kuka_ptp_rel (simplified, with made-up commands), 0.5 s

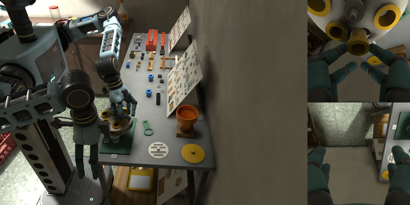R joints -15 106 30 106 -70 99 114, 404 -401 1147, 0 0 -100, 0 100 0, 112, tips 19 -66 131, 19 66 131, -19 66 131, -19 -66 131. L joints 110 0 -105 91 -88 64 153, 443 -129 1039, 29 -18 -94, 50 87 -1, 31, tips 18 23 131, 19 -24 131, -19 -12 128, -19 12 128. Torso joints 739. Base. Camera 588 -749 1631, -5 77 -64, 100 6 0

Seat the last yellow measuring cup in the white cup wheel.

R: PTP_REL {A1 -0.16, A2 0.16, A3 0.02, A4 -0.15, A5 0.07, A6 -0.12, A7 -0.08}
L: PTP_REL {A1 -0.54, A2 -0.18, A3 -0.54, A4 -0.04, A5 -0.57, A6 -0.53, A7 0.27}
L: GRIP(16.4)
